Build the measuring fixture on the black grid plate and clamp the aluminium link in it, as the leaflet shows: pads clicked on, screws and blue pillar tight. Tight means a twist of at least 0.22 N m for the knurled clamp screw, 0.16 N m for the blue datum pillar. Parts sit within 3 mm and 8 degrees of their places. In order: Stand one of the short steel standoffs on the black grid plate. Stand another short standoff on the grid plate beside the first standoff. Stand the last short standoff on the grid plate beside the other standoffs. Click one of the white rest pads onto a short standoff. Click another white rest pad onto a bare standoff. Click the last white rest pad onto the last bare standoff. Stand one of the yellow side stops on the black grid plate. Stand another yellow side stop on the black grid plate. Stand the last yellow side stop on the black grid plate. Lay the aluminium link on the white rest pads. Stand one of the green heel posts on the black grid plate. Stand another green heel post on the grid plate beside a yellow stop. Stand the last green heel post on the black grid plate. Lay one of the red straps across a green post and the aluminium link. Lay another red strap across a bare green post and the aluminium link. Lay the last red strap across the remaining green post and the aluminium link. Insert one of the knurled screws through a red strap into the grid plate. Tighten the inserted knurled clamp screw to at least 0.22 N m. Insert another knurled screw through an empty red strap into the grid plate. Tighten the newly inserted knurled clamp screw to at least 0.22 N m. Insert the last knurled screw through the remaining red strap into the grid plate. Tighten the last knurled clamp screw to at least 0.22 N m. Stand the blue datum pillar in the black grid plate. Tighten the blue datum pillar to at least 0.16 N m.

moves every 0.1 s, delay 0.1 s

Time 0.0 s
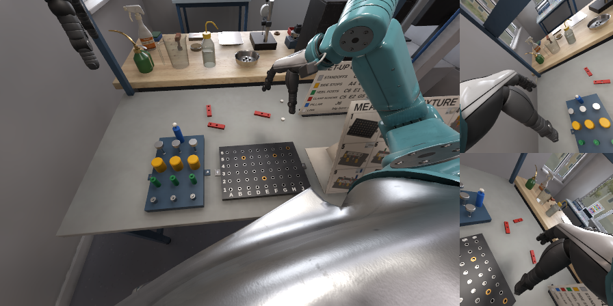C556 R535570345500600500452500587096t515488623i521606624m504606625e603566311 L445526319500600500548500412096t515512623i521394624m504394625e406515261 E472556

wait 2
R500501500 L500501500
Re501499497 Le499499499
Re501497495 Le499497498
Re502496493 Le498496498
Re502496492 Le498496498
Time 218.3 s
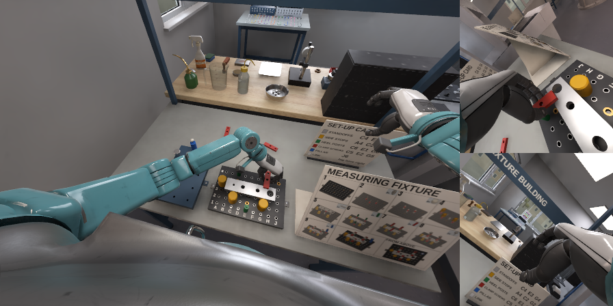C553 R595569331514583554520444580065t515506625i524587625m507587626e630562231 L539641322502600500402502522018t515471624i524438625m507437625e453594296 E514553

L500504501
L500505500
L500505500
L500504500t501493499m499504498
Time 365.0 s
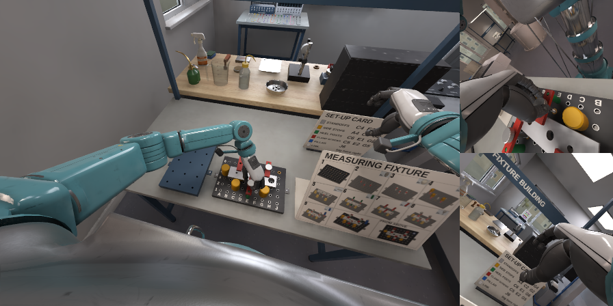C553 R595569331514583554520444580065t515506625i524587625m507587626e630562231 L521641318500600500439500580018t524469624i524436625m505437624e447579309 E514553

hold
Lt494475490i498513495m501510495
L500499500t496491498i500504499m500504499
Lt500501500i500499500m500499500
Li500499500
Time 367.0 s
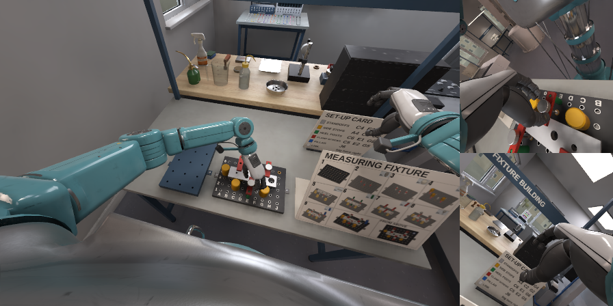C553 R595569331514583555520444580065t515506625i524587625m507587626e630562231 L521634318500600500439500579041t515482624i524425625m506425626e445577311 E514553

L479476514500487500500
L469491521499484500500
L463499525499482500500
L463501525500481500500
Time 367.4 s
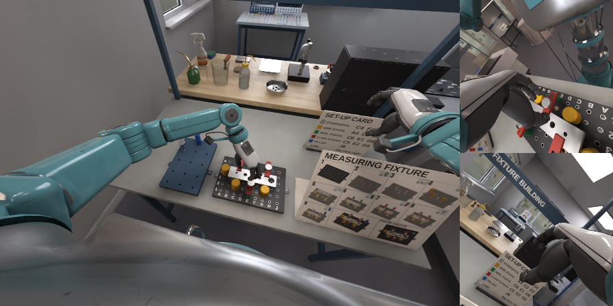C553 R595569331514583555520444580065t515506625i524587625m507587626e630562231 L511626325500600500425500566041t515482624i524425625m506425626e430575311 E514553

L463501525500481500500e463494494
L463500525500482500500
L463500525500482500500
L463500525500481500500
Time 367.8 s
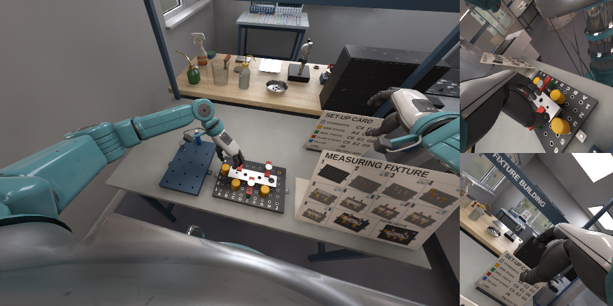C553 R595569331514583555520444580065t515506625i524587625m507587626e630562231 L497626334500600500411500546041t515482624i524425625m506425626e419573309 E514553

L463500525500481500500
L464500525500482500500
L464500526500482500500
L463501525500481501500
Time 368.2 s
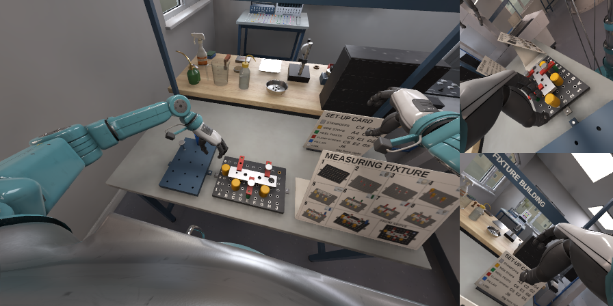C553 R595569331514583555520444580065t515506625i524587625m507587626e630562231 L482626344500600500402500520041t515482624i524425625m506425626e407571304 E514553

L463501525500481501500
L463500525500481500500
L463500525500481500500
L463500525501481500500e487491494
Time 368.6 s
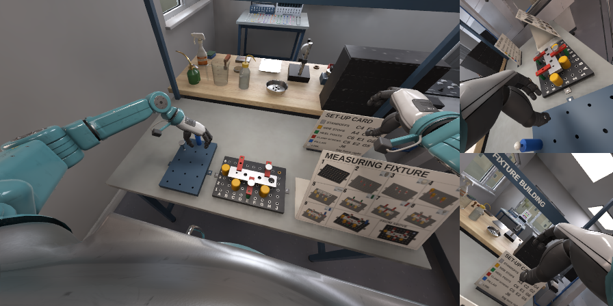C553 R595569331514583555520444580065t515506625i524587625m507587626e630562231 L464626356500600499401500489041t515482624i524425625m506425626e398568299 E514553

L464500525501482500500
L464501525500482500500
L465505524500481500500
L468511522500482501500
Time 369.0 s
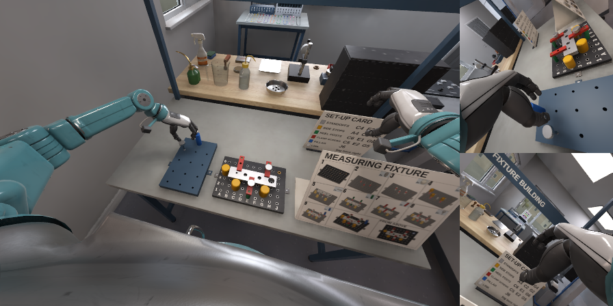C553 R595569331514583555520444580065t515506625i524587625m507587626e630562231 L448627367501600500407500462041t515482624i524425625m506425626e395566298 E514553

L480526513500488501500
L492539505501493500500
L499537501501497500500
L501526500
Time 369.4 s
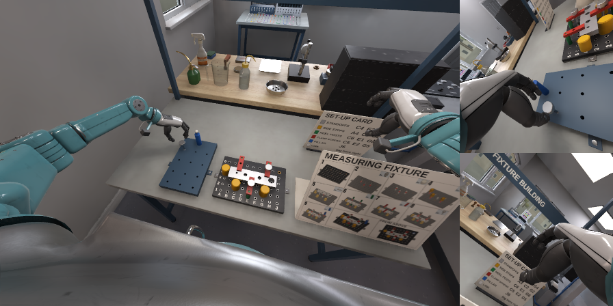C553 R595569331514583554520444580065t515506625i524587625m507587626e630562231 L441639371500600500415500448041t515482624i524425625m506425626e398571297 E514553

L501514500
hold
L500501500
hold
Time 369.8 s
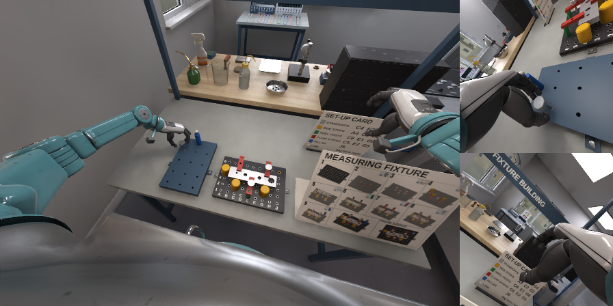C553 R595569331514583554520444580065t515506625i524587625m507587626e630562231 L441644372500600500415500448041t515482624i524425625m506425626e400573297 E514553

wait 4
L501499500
hold
hold
hold
L501500501
L502500501
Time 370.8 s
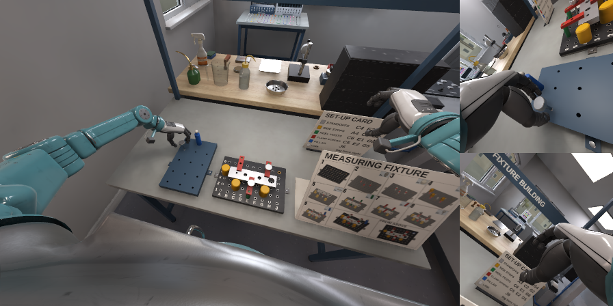C553 R595569331514583554520444580065t515506625i524587625m507587626e630562231 L441644372500600500415500448041t515482624i524425625m506425626e400573297 E514553

L502500501
hold
hold
hold
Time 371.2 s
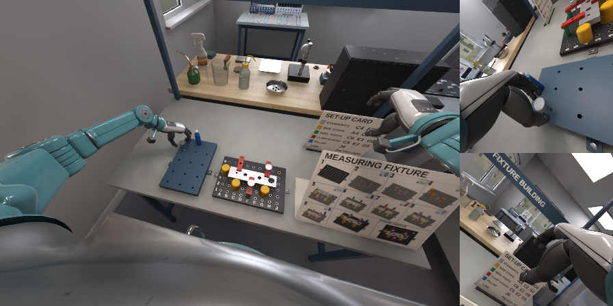C553 R595569331514583554520444580065t515506625i524587625m507587626e630562231 L442644372500600500415500448041t515482624i524425625m506425626e400573298 E514553

Lt500496501i500505500m500506500
hold
Lt500495500i500505500m500506500
Lt500494500i500505500m500506500
Lt500494500i500505500m500506500
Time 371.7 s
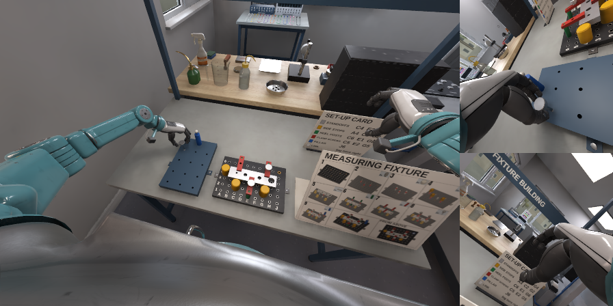C553 R595569331514583554520444580065t515506625i524587625m507587626e630562231 L442644372500600500415500448031t515477625i524431625m506432626e400573298 E514553

Lt500495500i500505500m500506500
Lt500499500i500505500m500501500
Lt500497499i500501500m500502499
Lt500492498i499502499m500504498
Lt500491498
